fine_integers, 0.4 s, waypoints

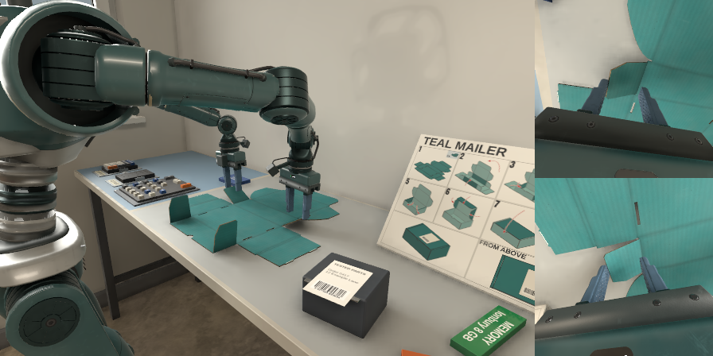R 562 -155 52, 0 5 -100, 2 100 5, 51. L 567 154 52, 1 -6 -100, -1 -100 6, 51. Base. Camera -92 -775 422, 63 72 -29, 75 -66 -2
56167,-15518,5159,276,31397,847,5107,56662,15370,5206,30817,-87,137,5087,0,0,0

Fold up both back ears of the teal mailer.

56018,-17061,2124,285,31365,1494,4939,56594,16886,2266,30434,-95,96,4979,-9,-2,0
